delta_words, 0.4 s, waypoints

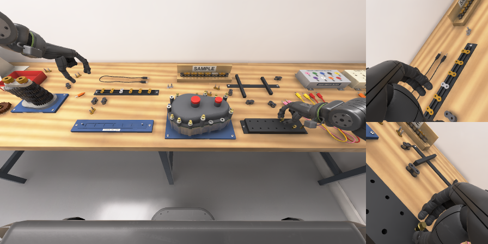R 409 431 342, -2 99 12, -16 -12 98, 16, tips 13 25 105, 20 54 105, 5 54 106, -8 34 56, -18 33 50. L -360 278 416, 1 100 0, -39 0 -92, 46, tips 13 -10 104, 20 -69 105, 5 -68 105, -8 -34 55, -18 -33 50. Base. Head 0 53. Camera 1349, 0 80 60, 100 0 0

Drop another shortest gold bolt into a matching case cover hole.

R close 13t500507500i500494500m500492500r500500500l500500499 L right 0 open 1t500500500i500500500m500500500r500500500l500500500
